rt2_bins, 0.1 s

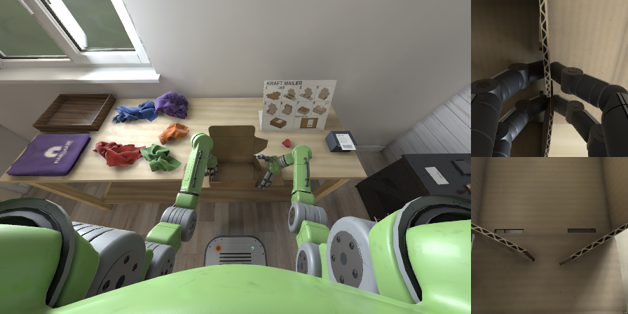R 491 -126 824, 3 69 -72, 100 1 5, 126, tips 18 -94 133, 18 92 135, -18 91 135, -18 -91 135. L 490 134 836, -1 0 -100, 0 100 0, 0, tips 17 5 146, 18 -8 146, -18 -6 146, -18 7 146. Base. Head 0 58. Camera 102 -1 1603, 53 0 -85, -1 -100 0

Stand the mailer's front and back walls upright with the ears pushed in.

0 128 128 127 128 128 128 0 128 128 128 128 128 128 128 128 128 128 128 128 128 128 128 128 128 128 255 128 128 128 128 128 128 128 128 128 128 128 128 128 128 128 128 128
